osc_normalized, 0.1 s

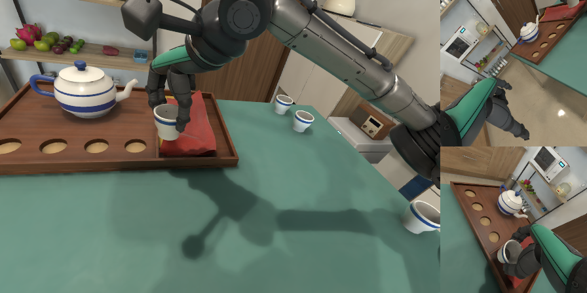R 558 -138 115, -1 1 -100, 96 28 -1, 46, tips 15 14 124, 24 75 125, 6 75 125, -10 43 56, -22 42 51. L 510 391 152, 1 0 -100, -86 50 -1, 69, tips 15 11 123, 15 -103 124, 6 -44 75, -10 -40 66, -21 -39 59. Base. Head -29 20. Camera 257 -45 324, 62 -45 -64, -44 -88 19

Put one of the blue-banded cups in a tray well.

[0.086, 0.094, -0.011, 0.000, 0.000, -0.093, 0.36, 0.000, 0.000, 0.000, 0.000, 0.000, 0.000, 0.000, 0.000, 0.000, 0.000, 0.000, 0.000, 0.000, 0.000, 0.000, 0.000, 0.000, 0.000, 0.000, 0.000, 0.000, -0.45, 0.000, 0.000, 0.000, 0.000, 0.000, 0.000, 0.000, 0.000, 0.000, 0.000, 0.000, 0.000, 0.000, 0.000, 0.000, 0.000, 0.000, 0.000, 0.000, 0.000]
